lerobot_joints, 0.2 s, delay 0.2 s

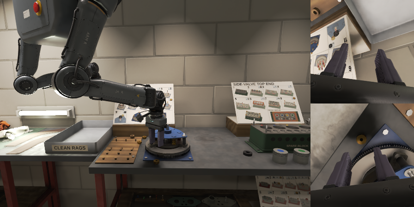R joints -29 -6 20 111 -27 -80 17, 233 -311 101, 1 0 -100, 18 98 0, 43. L joints -17 11 -20 128 36 -89 -21, 366 199 260, 32 -5 -95, 14 99 0, 52. Torso joints 672. Base. Camera -397 -722 419, 82 54 -18, 55 -84 -2
{"right_j1.pos": -29.5, "right_j2.pos": -6.3, "right_j3.pos": 19.8, "right_j4.pos": 110.8, "right_j5.pos": -26.7, "right_j6.pos": -79.6, "right_j7.pos": 16.7, "right_grip.pos": 46, "left_j1.pos": -17.0, "left_j2.pos": 11.2, "left_j3.pos": -20.2, "left_j4.pos": 127.6, "left_j5.pos": 36.5, "left_j6.pos": -89.1, "left_j7.pos": -21.4, "left_grip.pos": 56, "t1.pos": 671.9, "forward.pos": 0.0, "left.pos": 0.0, "turn_left.pos": 0.0}

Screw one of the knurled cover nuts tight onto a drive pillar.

{"right_j1.pos": -28.3, "right_j2.pos": 0.2, "right_j3.pos": 13.8, "right_j4.pos": 99.1, "right_j5.pos": -20.8, "right_j6.pos": -70.1, "right_j7.pos": 17.6, "right_grip.pos": 46, "left_j1.pos": -17.0, "left_j2.pos": 11.2, "left_j3.pos": -20.2, "left_j4.pos": 127.6, "left_j5.pos": 36.5, "left_j6.pos": -89.2, "left_j7.pos": -21.4, "left_grip.pos": 56, "t1.pos": 671.6, "forward.pos": 0.0, "left.pos": -0.1, "turn_left.pos": 0.0}
